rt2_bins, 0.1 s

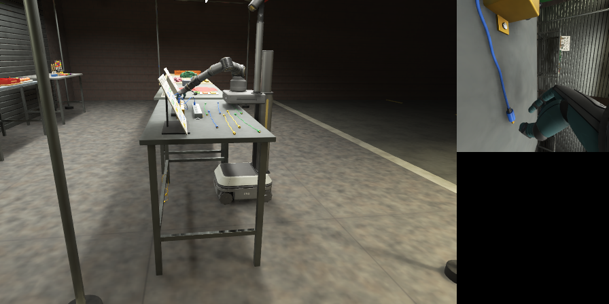R 531 -51 869, 13 -63 -76, 98 20 0, 13, tips 13 21 104, 13 57 105, 5 37 62. Base. Camera 526 2427 1203, -15 -94 -31, -99 15 2

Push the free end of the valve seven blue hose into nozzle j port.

0 129 129 125 130 128 130 214 128 128 128 128 128 128 128 128 128 128 128 128
